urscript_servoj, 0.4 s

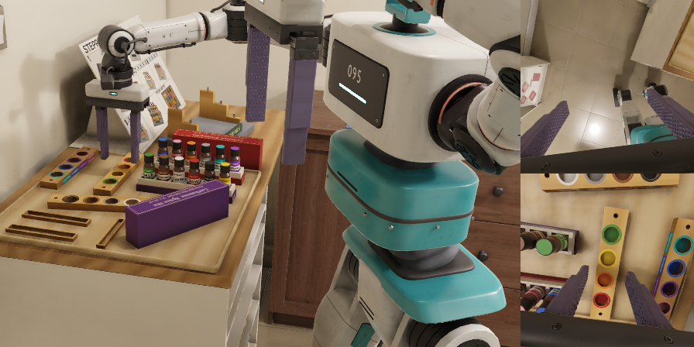R joints 88 68 -93 84 -90 85 -45, 478 -452 59, 0 0 -100, 88 -47 0, 60. L joints 140 48 -102 100 -52 109 -125, 370 239 368, 0 0 -100, 0 -100 0, 128. Torso joints 375. Base. Camera 617 908 631, -30 -86 -41, -95 31 6
servoj([1.5329, 1.1786, -1.6209, 1.4714, -1.5733, 1.4858, -0.7870]) # right
rq_move(135) # right
servoj([2.4468, 0.8378, -1.7859, 1.7454, -0.9116, 1.9014, -2.1834]) # left
rq_move(0) # left
set_torso([0.375])
set_base([0.000, 0.000, 0.0000])

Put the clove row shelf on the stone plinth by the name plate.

servoj([1.4602, 1.1666, -1.6369, 1.4508, -1.5907, 1.3976, -0.7926]) # right
set_base([0.000, 0.000, -0.0001])
